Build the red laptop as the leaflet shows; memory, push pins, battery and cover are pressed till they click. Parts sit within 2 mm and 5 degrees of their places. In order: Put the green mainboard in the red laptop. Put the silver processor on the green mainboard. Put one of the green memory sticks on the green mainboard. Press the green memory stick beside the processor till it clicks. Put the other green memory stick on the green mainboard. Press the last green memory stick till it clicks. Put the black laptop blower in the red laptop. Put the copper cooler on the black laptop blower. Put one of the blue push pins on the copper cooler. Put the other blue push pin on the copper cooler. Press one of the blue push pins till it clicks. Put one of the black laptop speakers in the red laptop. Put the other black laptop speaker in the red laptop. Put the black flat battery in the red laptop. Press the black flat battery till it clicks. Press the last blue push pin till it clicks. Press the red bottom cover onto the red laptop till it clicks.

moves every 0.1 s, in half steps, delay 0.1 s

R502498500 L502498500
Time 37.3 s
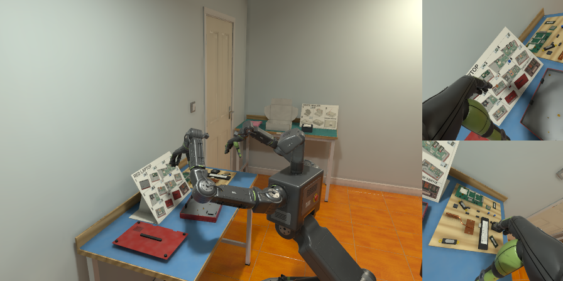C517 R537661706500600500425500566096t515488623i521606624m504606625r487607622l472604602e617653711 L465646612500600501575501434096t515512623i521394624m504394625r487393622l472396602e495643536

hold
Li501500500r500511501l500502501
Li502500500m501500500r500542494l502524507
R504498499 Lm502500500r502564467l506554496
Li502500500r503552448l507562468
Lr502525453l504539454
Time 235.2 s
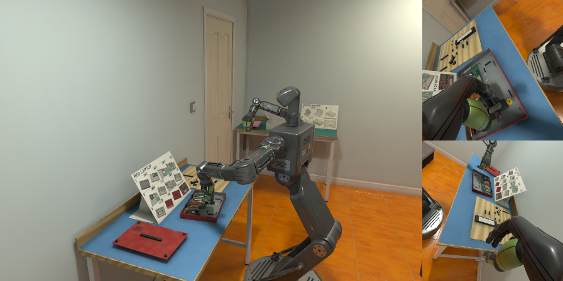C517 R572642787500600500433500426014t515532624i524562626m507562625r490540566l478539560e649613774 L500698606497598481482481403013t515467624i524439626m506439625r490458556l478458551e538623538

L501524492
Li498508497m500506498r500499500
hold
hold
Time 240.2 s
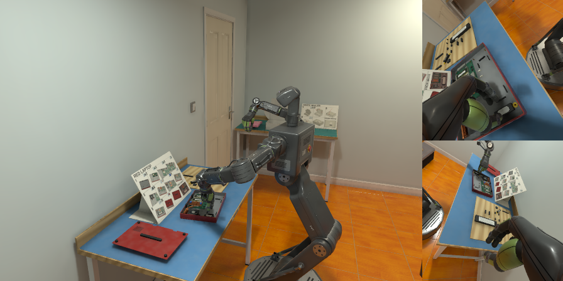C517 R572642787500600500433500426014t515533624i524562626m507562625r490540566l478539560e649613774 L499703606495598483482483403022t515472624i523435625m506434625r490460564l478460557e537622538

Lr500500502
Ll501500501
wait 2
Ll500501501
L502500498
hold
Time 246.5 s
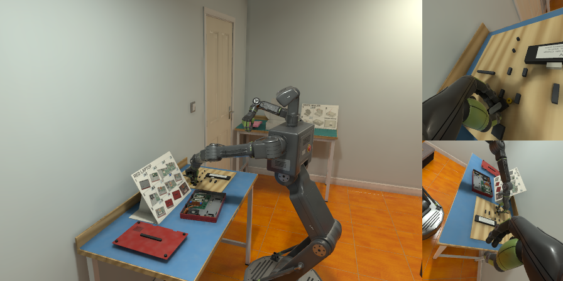C517 R572642787500600500433500426014t515532624i524562626m507562625r490540566l479539560e649613774 L470715717500600500546500411016t515471625i524440626m506440626r490460566l479461560e506634632

Lt501487496i499503498m500506498r500500497l501500497
Lt501484495i499506498m499507497
Lr500500497
Lm499508497r500500497l501500497
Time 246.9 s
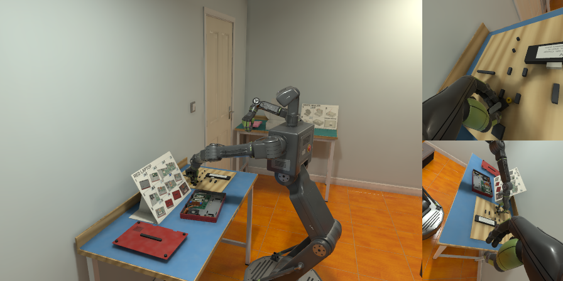C517 R572642788500600500433500426014t515532624i524562626m507562625r490540566l479539560e649613774 L470715717500600500546500411013t515468624i524439625m506441625r490460564l479461557e506634632

Lt501487496
Lr500500497
Lr500500497l500500498
L502492498
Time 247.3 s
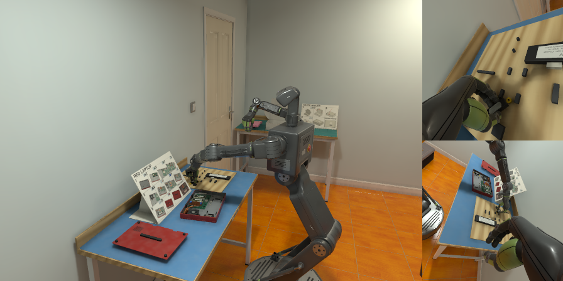C517 R572642788500600500433500426014t515533624i524562626m507562625r490540566l479539560e649613774 L470715717500600500546500411013t515469624i524440625m506441625r491460560l480461554e506634632

L502484498r500499497l500499498
L502474498
L501468496
L505460491502502500500r499499499l500499499
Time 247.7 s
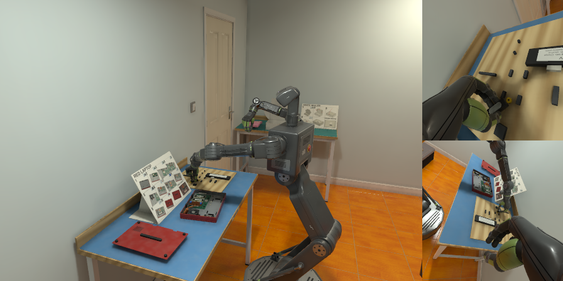C517 R572642788500600500433500426014t515532624i524562626m507562625r490540566l479539560e649613774 L470711717500600500546500411013t515469624i524440625m506441625r491459557l479460552e505632631

L511450482502506502500
L523446466505512503500
L538452444509520503500t500487496r500499499l500499499e480462420
L551464426510524502500e483468403
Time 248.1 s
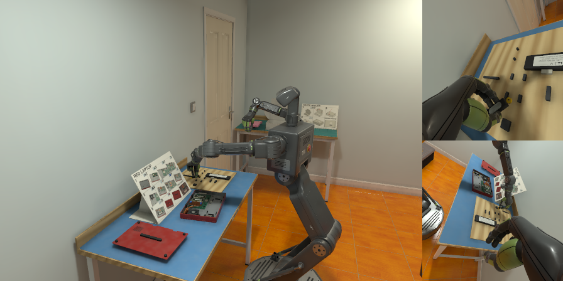C517 R572642788500600500433500426014t515532624i524562626m507562625r490540566l479539560e649613774 L474702713498600502540503408013t515469624i524440625m506441625r490459557l479459551e502626624

L558472418512528502500e490480396
L560482416512530502500e499490397
L562490414512530502500e505494402
L562494414512528502500e512494405
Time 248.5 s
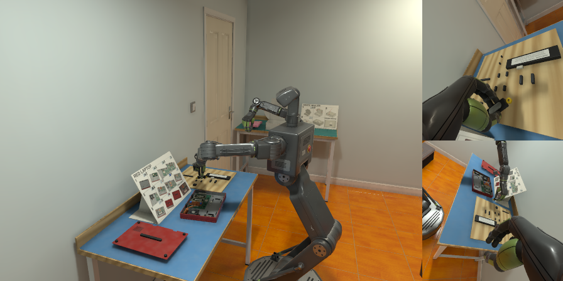C517 R572641787500600500433500426014t515532624i524562626m507562625r490540566l479539560e649613774 L487696694497599513518514403013t515469624i524440625m506441625r490458556l478458551e500620596

L562500414512530500500
L564506416514530498500
L564510416514530498500e536536402
L561516420512530498500e543552407
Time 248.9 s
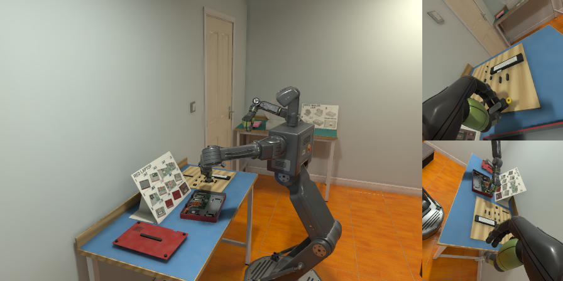C517 R572642787500600500433500426014t515532624i524562626m507562625r490540566l479539560e649613774 L501697677501597523497523403013t515469624i524440625m506441625r490458556l478458551e506623575

L554520427512528498500
L544524441512522496500
L532524457510516499500
L518518475506510499500
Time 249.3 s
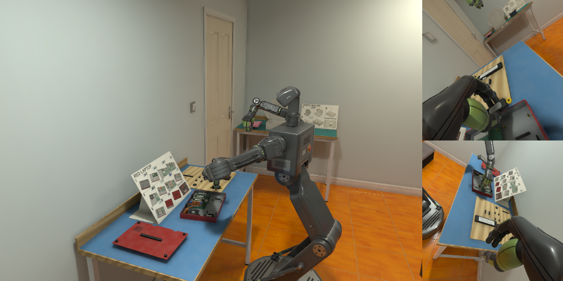C517 R572642787500600500433500426014t515532624i524562626m507562625r490540566l479539560e649613774 L510702664506595530482531406013t515469624i524440625m506441625r490458556l478458551e514632562

L508508489
hold
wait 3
L502500500
hold
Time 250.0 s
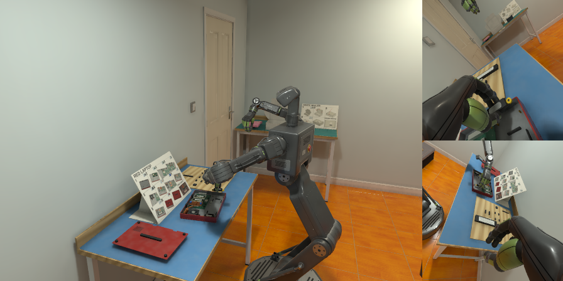C517 R572642787500600500433500426014t515532624i524562626m507562625r490540566l479539560e649613774 L511703663506595531481531407013t515469624i524440625m506441625r490458556l478458551e515633561

hold
hold
L502510498500502500500
L501520496500502502500
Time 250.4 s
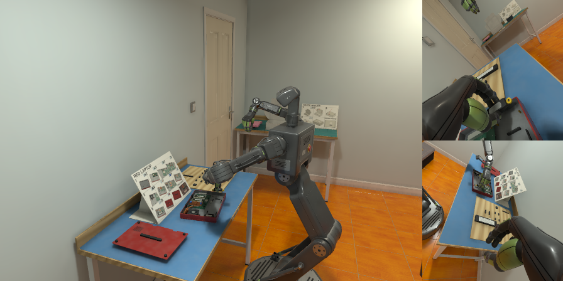C517 R572642787500600500433500426014t515532624i524562626m507562625r490540566l479539560e649613774 L511703663506595531481531407013t515469624i524440625m506441625r490458556l478458551e515633561

L503528493500502502500
L503528495502502502500
L501526496502502502500
L501522494500502502500
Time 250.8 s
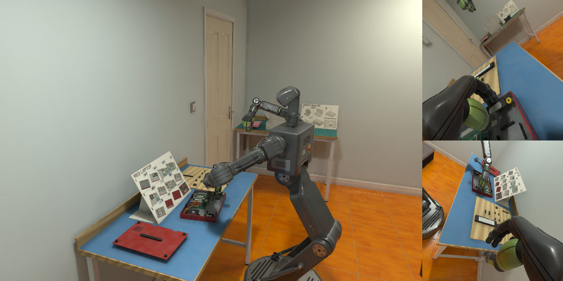C517 R572642787500600500433500426014t515532624i524562626m507562625r490540566l479539560e649613774 L511710662506595531478532408013t515469624i524440625m506441625r490458556l478458551e515637562

hold
L502502498
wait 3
L500498500500502500500
L500500502
